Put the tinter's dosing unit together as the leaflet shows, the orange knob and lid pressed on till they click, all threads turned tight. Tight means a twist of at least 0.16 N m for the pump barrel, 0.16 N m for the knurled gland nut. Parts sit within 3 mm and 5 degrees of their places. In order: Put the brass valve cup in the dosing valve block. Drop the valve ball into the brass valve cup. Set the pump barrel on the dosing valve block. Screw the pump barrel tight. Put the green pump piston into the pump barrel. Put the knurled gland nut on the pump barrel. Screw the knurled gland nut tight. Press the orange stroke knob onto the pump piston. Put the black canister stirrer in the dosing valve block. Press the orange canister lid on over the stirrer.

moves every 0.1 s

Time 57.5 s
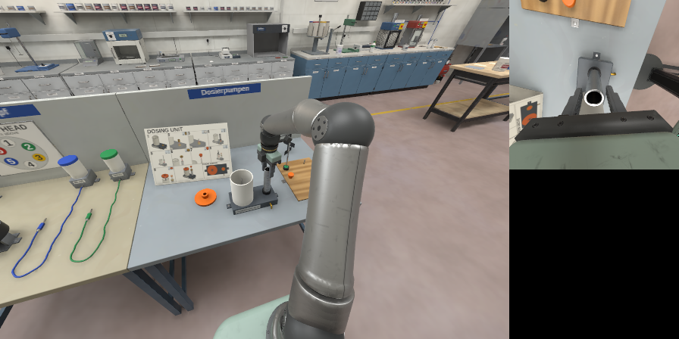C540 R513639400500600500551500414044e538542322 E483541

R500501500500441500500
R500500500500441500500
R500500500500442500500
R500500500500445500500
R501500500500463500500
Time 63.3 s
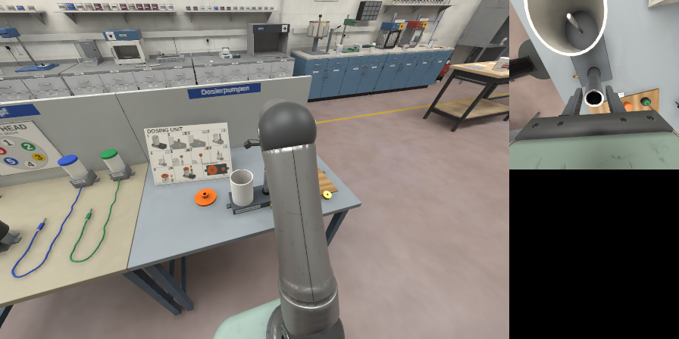C540 R513640400500600500479500598043e513541319 E483541

R500500500500441500500
R500500500500441500500
R500500500499441500500
R500500500499442500500
R500500500500442500500
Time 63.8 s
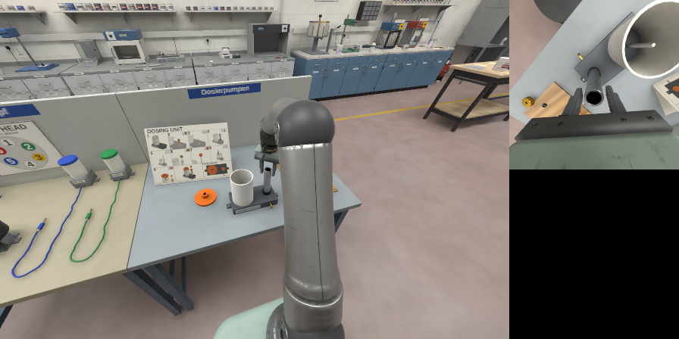C540 R514640400500600500403500523043e520540320 E483541

R500500500500441500500
R500500500500441500500
R500500500500442500500
R500500499500442500500
R500500500500441500500
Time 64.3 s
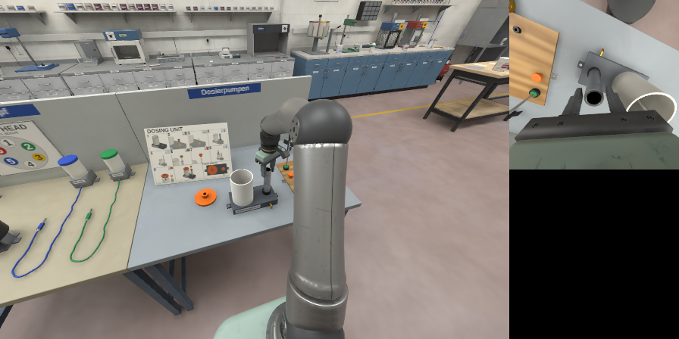C540 R514639400500600500436500423043e527540320 E483541

R500500500500441500500
R500500500500441500500
R500500500500442500500
R500500500500442500500
R500500500500442500500
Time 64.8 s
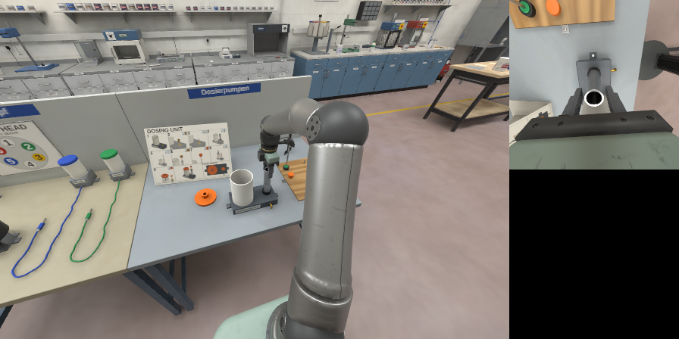C540 R513639400500600500542500409043e535542321 E483541

R500500500500441500500
R500501500500441500500
R500500500500442500500
R500500500500442500500
R500500500500445500500
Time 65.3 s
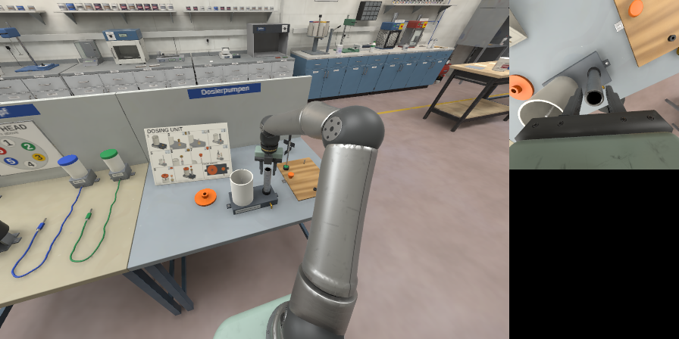C540 R514640400500600500600500497043e543544323 E483541

R500500500500462500500
R500500500500482500460
R500500500500494500460
R500500500500499501460
R500500500500500501490
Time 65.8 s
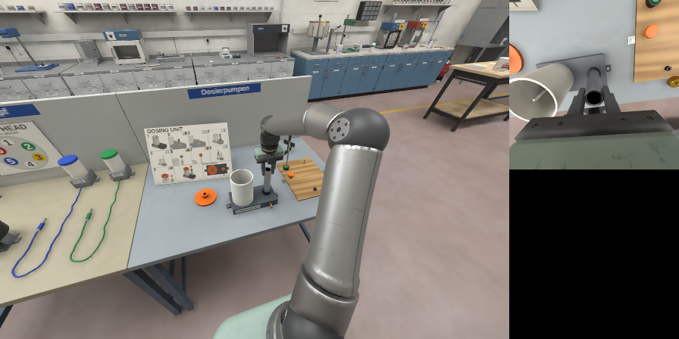C540 R514639400500600500597500523031e547545323 E483541

R500500500500500500490
R500500500500500500490
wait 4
R500500500500512500500
R500500500500527500500
R500500500500542500500
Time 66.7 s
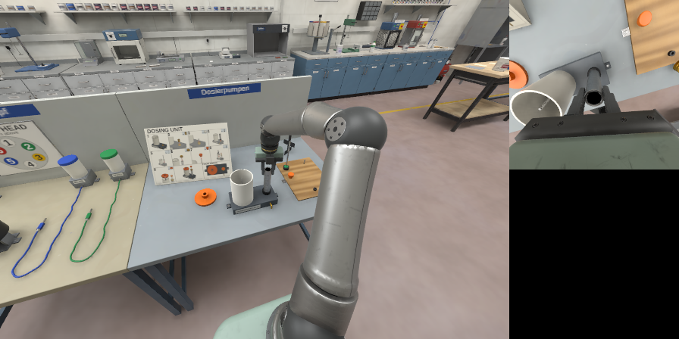C540 R514639400500600500600500496031e545545323 E483541

R500500500500553500500
R500500500500557500500
R500500500500558500500
R500500500500559500500
R500500500500559500500
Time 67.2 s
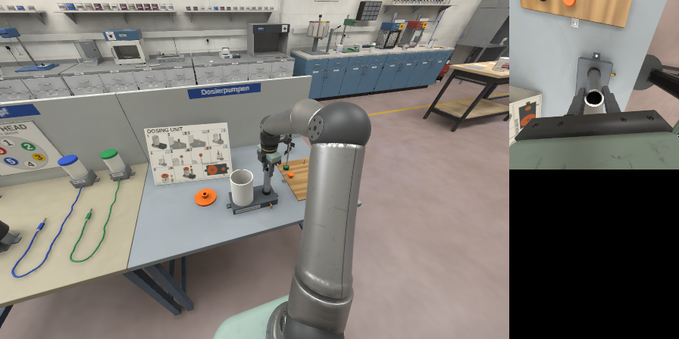C540 R514640400500600500552500415031e536542321 E483541

R500500500500559500500
R500500500500559500500
R500500500500558500500
R500500500500559500500
R500500500500559500500
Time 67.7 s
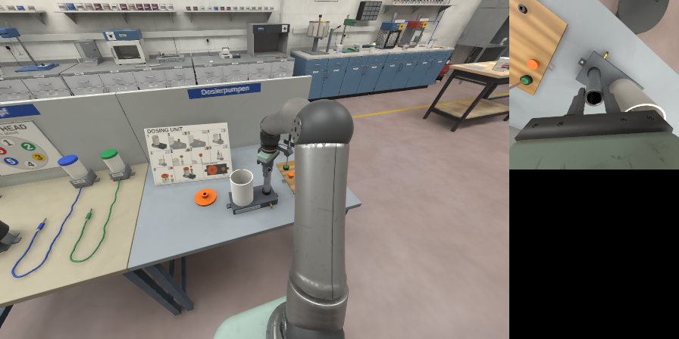C540 R514640400500600500446500416031e528541320 E483541

R500500500500558500500
R500500500500558500500
R500500500500559500500
R500500500500559500500
R500500500500559500500
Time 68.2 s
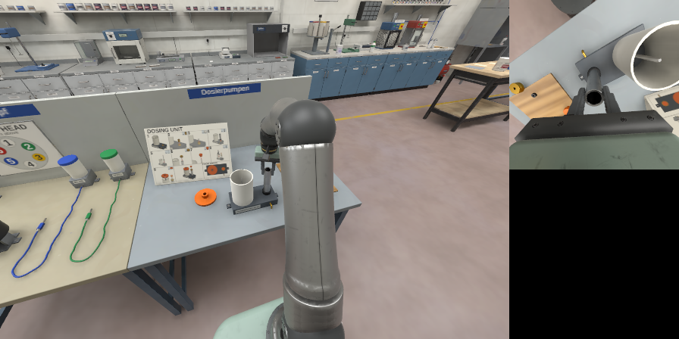C540 R514640400500600500403500523031e521540320 E483541

R500500500500559500500
R500500500500558500500e490500499
R500500500500558500500
R500500500500559500500
R500500500500559500500
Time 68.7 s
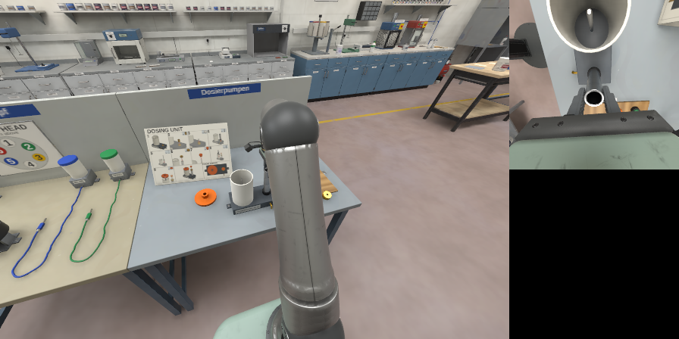C540 R514640400500600500478500598031e514541319 E483541

R500500500500559500500
R500500500500558500500
R500500500500558500500
R500500500500559500500
R500500500500559500500
